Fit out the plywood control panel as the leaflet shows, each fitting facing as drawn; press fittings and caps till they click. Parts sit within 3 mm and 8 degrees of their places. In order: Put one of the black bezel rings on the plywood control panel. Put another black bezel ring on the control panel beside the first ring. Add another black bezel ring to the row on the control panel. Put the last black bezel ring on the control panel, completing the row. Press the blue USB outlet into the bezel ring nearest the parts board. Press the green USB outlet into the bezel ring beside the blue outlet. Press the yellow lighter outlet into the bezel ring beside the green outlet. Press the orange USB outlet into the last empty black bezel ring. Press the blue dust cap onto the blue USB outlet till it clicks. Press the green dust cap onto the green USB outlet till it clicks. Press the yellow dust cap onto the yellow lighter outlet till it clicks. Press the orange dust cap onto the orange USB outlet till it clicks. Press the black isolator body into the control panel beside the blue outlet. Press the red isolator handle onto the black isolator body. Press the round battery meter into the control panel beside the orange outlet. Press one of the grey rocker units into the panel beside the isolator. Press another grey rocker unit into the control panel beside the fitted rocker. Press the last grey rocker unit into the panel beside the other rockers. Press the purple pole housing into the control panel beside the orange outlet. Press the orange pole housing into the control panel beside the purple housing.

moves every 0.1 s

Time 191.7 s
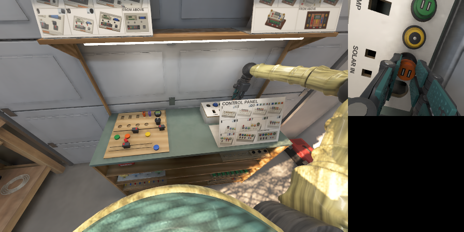C545 R624638438500600500489500599026e647549325 E490544

R499505500
R499504500
R499504500
R499505500
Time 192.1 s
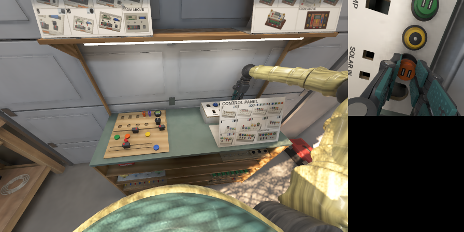C545 R624640438500600499489500599026e647550325 E490544

R499505500
R499505500
R499505500
R499505500
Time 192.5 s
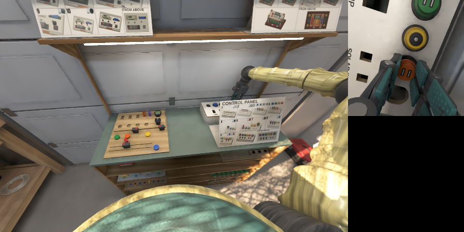C545 R624642438500600500489500599026e647550326 E490544

R499505500
R499505500
R499505500
R499505500e501505501
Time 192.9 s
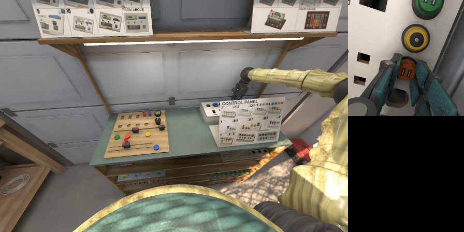C545 R624644439500600500489500599026e647551326 E490544

R499506500
R500508500
R500511500
R500513500
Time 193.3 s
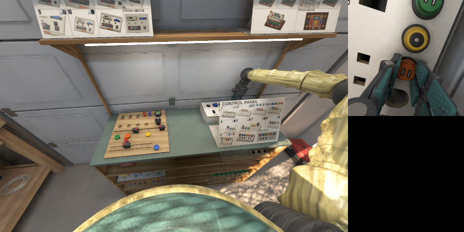C544 R624645439500600500489500599026e647552327 E490544

R500516500
R499517500
R500502501
hold
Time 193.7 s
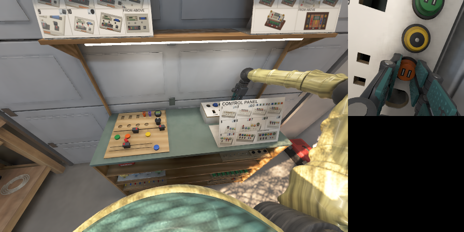C544 R624645439500600500489500599026e647552327 E490544

hold
hold
hold
hold
R500500500
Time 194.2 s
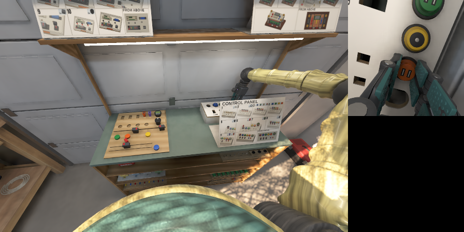C545 R624645439500600500489500599026e647552326 E490544

hold
hold
hold
R499499500
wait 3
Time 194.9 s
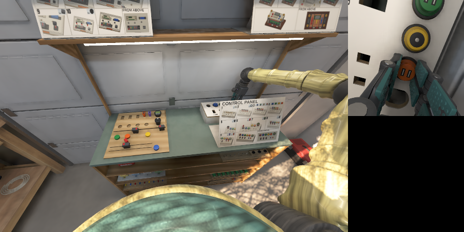C545 R624645438500600500489500599026e647552326 E490544

R500499500500500500513
hold
hold
R499500499
R499499499
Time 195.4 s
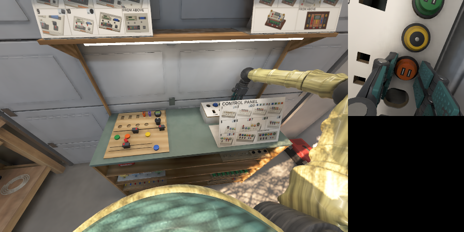C545 R624645438499600500489500599039e647552326 E490544

R499494499
R498488499
R489485497
R476487494500501499500
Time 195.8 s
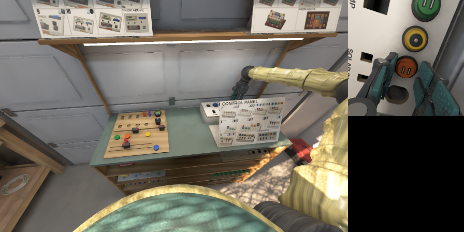C545 R622641438499600500489500599039e647550325 E490544

R461491491
R450494488500501500500e495492503
R445497484500501500500e495495504
R446499482500502500512
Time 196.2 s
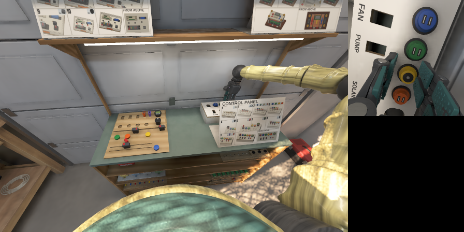C545 R603639433501600500491500600039e645546326 E490544

R446500481
R445501480499502501500e489491508
R446502479e489493509
R447503477500502500500e488492509
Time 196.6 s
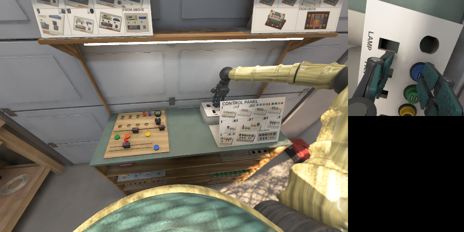C545 R580639425500600500494500600051e641542329 E490544

R448503476500502500500e486493511
R448503475e485492511
R448503474499501501500e483491512
R449504472499502501500e482491512
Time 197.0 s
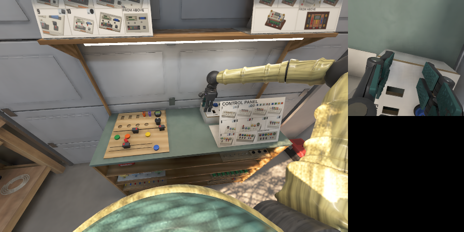C545 R557641415501600500496500600051e634538334 E490544

R450504471e481492513
R451504471500501500500e480492513
R452505470500502500500e478492514
R452506469e476492514
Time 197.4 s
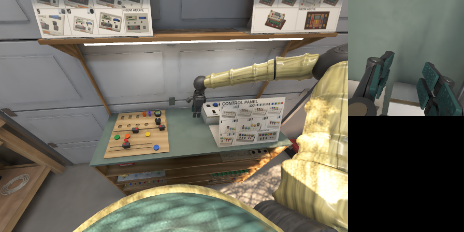C545 R536643403501600500499500600051e625534340 E490544

R453506468499502501500e474492515
R454506466e472493515
R455506466500501500500e471493515
R454507465500502500500e467494516
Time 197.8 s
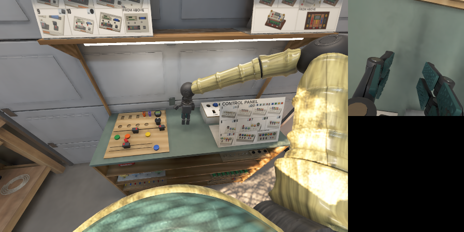C545 R516646389501600500501500600051e612530347 E490544

R455507465e467493515
R456507464499501501500e464495515
R457507463499502501500e463496514
R458508463e460496514
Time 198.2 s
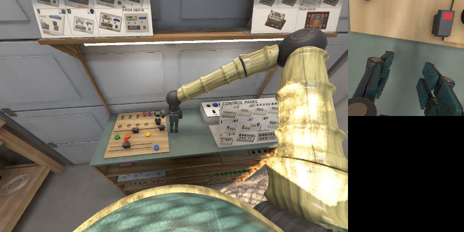C545 R496649373501600500504500600051e596527354 E490544

R459510463500501500500e458498514
R459510462500502500500e456499513
R461511462e456501512
R464512465500501501500e457502510
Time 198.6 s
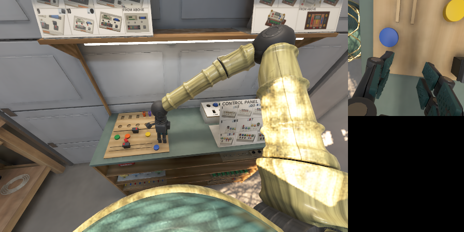C545 R481653359501600500506500600051e577526360 E490544

R473513473499501501500e466505508
R483512482e478507506
R492507492e489505503
Re497502501
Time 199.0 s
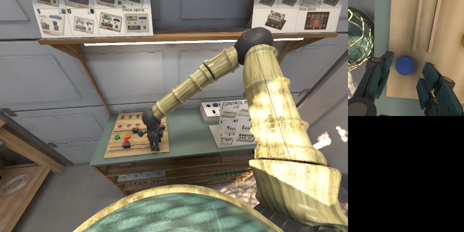C545 R470658349500600500507500600051e565528362 E490544

R500500500
hold
hold
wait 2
R501500500
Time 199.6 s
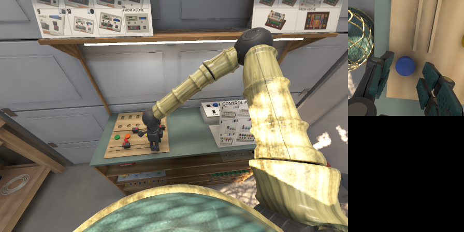C545 R470658349500600499507501600051e565528362 E490544

hold
R500500500
hold
hold
R499506499
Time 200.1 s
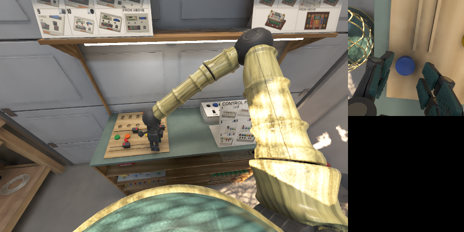C545 R470658349500600499507501600051e566528362 E490544

R498512498501501500500
R498513498e493508504
R499509499
hold
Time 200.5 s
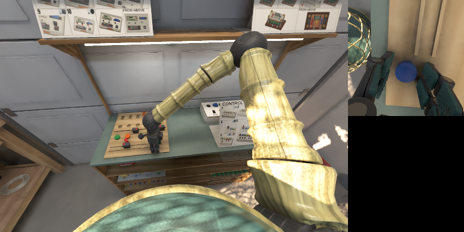C545 R470663348500600500508500600051e563531364 E490544

hold
R500500500500499500472
hold
hold
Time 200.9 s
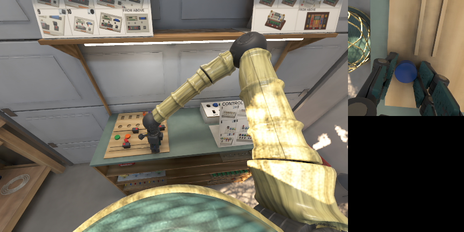C545 R470663349500600500507500600033e563531364 E490544

hold
R499499499
R499495499
R501490501
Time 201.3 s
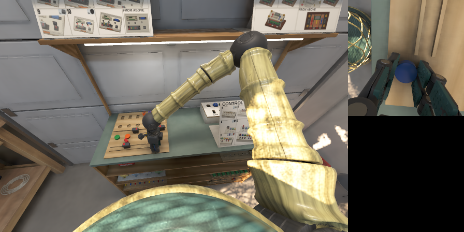C545 R470662348500600500507500600033e563531364 E490544

R507487506
R514487512e521495495
R524487521e533497493
R532487529500499500500e542498491
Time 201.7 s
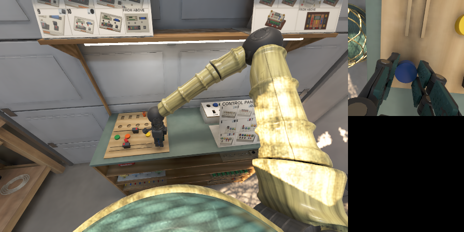C545 R478656355500600500507500600033e572528361 E490544

R537487533500498500500e545497488
R539488534500498499500e544498487
R539489534500498499500e542500487
R539489535500498499500e541501486
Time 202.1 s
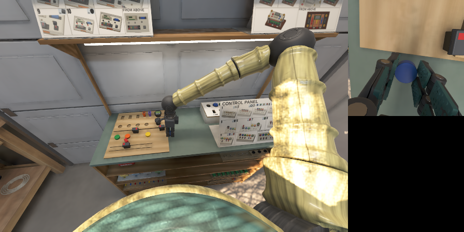C545 R495651370500600500503500600033e592528356 E490544

R540490534500498500500e539502485
R540490533e536504485
R540490533501498499500e534503485
R540491533501498499500e531504485
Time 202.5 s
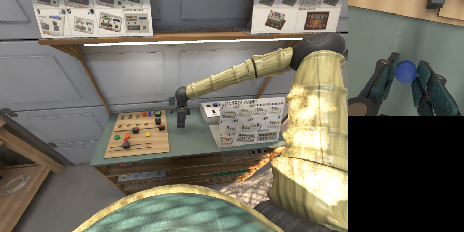C545 R513647384500600500500500600033e608529349 E490544

R541492533501498499500e530505485
R541492533500498500500e528506485
R541492532500498500500e525506486
R541492532e523507487
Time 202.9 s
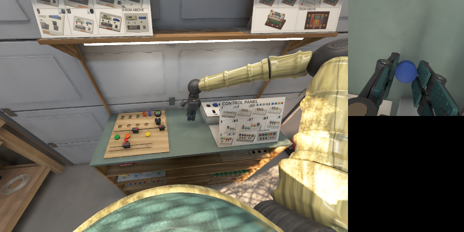C545 R531644398499600499498501600033e621532342 E490544

R541492531501499499500e521507488
R542493531501498499500e519507488
R543493531501498499500e517507489
R543494531500498499500e516507490
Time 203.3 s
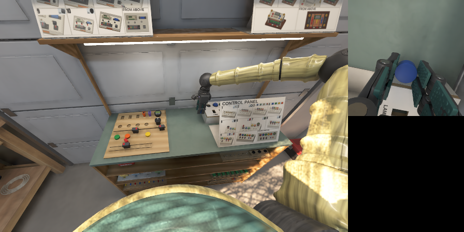C545 R550641411500600500495500600033e630536337 E490544

R542494531500498500500e513507492
R542495530501498500500e512508493
R543495530501498499500e510507494
R543495529e508508496
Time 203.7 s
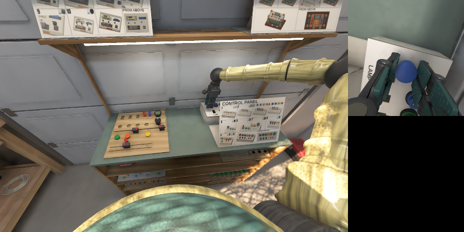C545 R569639424500600500492500600033e635539334 E490544

R541498527500499499500
R537500524501498500500
R528502518
R518504511
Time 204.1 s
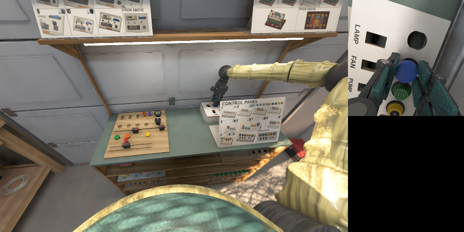C545 R583639433499600500490500600033e637542333 E490544

R507503505
hold
hold
R499499499
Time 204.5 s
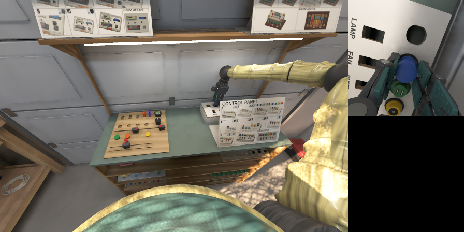C545 R585640434500600500490500600033e637543333 E490544

hold
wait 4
R498501500
R498503501
R499504502
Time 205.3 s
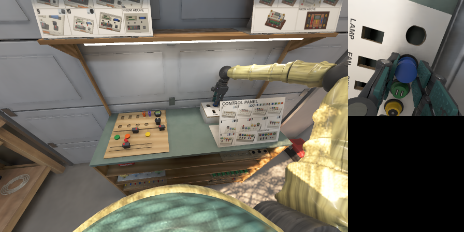C545 R584641434500600500490500600033e637543334 E490544

R499504501
R499505500
R499505499
R500505500
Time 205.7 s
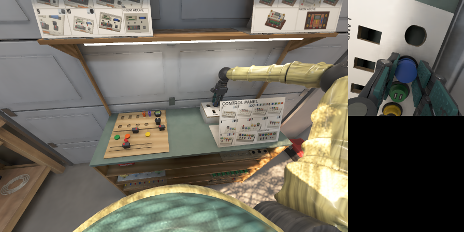C545 R584643435500600500490500600033e636544335 E490544

R500505500
R499505499
R499506499e501505501
R500508499e500505502
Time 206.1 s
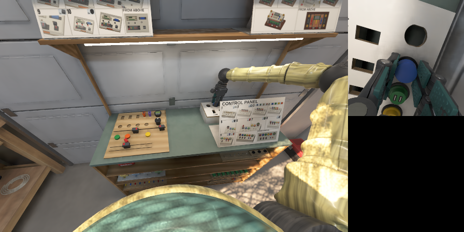C545 R584644435500600501490499600033e636545335 E490544

R500510500e500506502
R500500500
R499500500
hold
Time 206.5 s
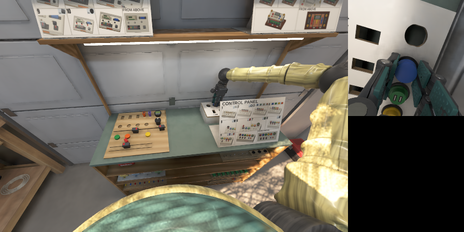C545 R584644435500600500490500600033e636545335 E490544

hold
hold
hold
R499500500501500500514
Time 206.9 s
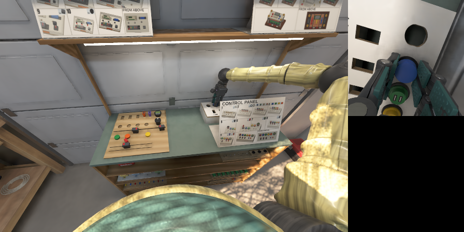C545 R584644435500600500490500600033e636545335 E490544

R499500500500500500500
hold
hold
hold
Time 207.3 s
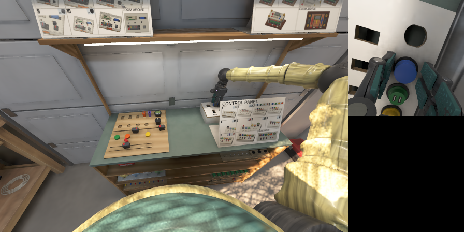C545 R584644435500600500490500600047e636545335 E490544

R499495499
R499487499
R492484497
R480487492
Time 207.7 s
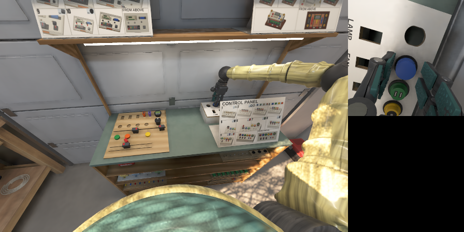C545 R583640435500600500490500600047e636543334 E490544

R466492487
R456496484e489492507
R450498482e486492509
R449499480500500500504e484491510
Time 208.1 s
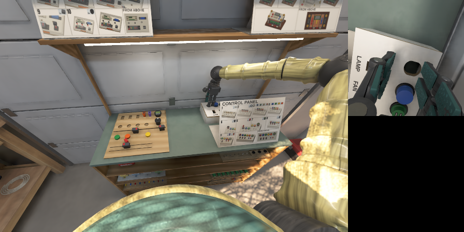C545 R568638429500600500490500600047e631539337 E490544

R449500480e481490511
R449500480e479490512
R449501481e478492513
R449502481e476493514
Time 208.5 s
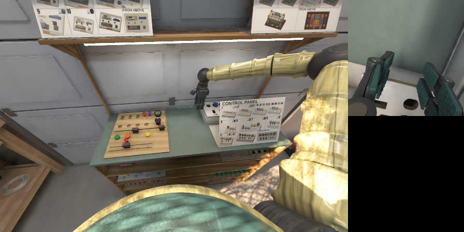C545 R544639420501600501490499600051e622534342 E490544

R449503481e473493515
R449502481e472493515
R449502481e471493514
R450503480e469494514
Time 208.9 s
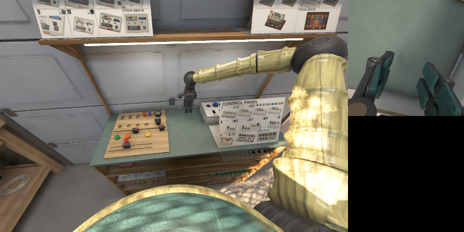C545 R524640414501600501490499600051e610531349 E490544

R449503480e467495514
R449503481e465495514
R449503480e463496514
R449503480e462497513
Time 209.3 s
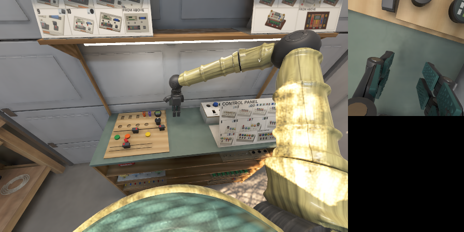C545 R500641404501600500490500600051e594529355 E490544

R449503481e461498512
R449504481e460499511
R450505481e458501511
R450505481e458501509
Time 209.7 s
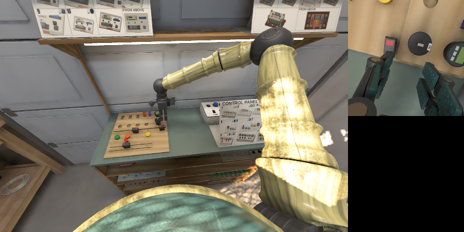C545 R478643396501600500490500600051e576528360 E490544

R450504481e457501508
R450504481e456501506
R449505481e455503505
R449506480e455506504
